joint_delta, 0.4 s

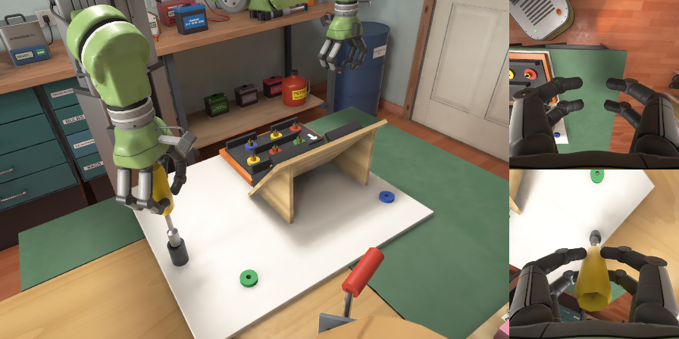R joints 35 -8 44 82 110 161 155, 408 -415 161, 2 2 -100, 17 -99 -2, 17, tips 18 -17 130, 18 16 130, -18 15 130, -18 -15 130. L joints 6 -13 70 48 131 134 4, 507 242 157, 0 0 -100, 51 86 0, 30, tips 18 23 131, 18 -23 131, -18 -22 130, -18 23 131. Torso joints 839. Base. Camera 778 -715 529, -43 69 -59, 88 48 -7

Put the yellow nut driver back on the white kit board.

R501518459516523476521485t500508496i500487492m500489495r500511495 L499504498497500500501501t500500500i500500501m500499501r500500501 B500500500
